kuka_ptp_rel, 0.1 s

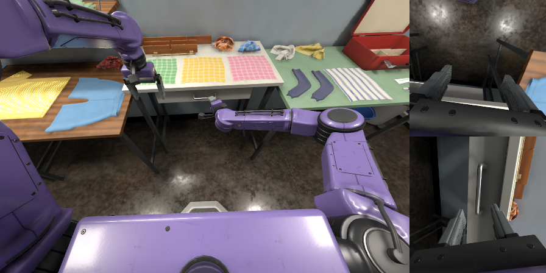R joints 87 32 69 99 -9 61 -17, 652 -58 73, 89 19 -41, 36 26 90, 48. L joints 150 1 7 86 17 -76 30, 551 203 224, 0 0 -100, 0 100 0, 94. Torso joints 640. Base. Camera 119 -2 599, 53 -2 -85, -3 -100 0

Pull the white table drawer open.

R: PTP_REL {A1 -1.78, A2 -2.59, A3 0.14, A4 -2.50, A5 -4.06, A6 3.50, A7 2.88}
R: GRIP(45.0)
